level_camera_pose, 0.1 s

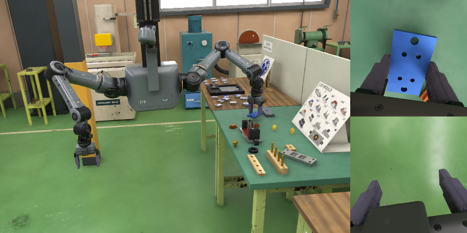R -501 792 1380, 0 100 0, -99 0 -14, 94. L 495 702 1813, 0 100 0, 66 -1 -75, 55. Base. Camera 1574, -2 36 93, 100 4 0
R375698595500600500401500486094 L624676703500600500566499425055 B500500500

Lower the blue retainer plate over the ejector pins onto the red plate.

L620669694500600500577500436046
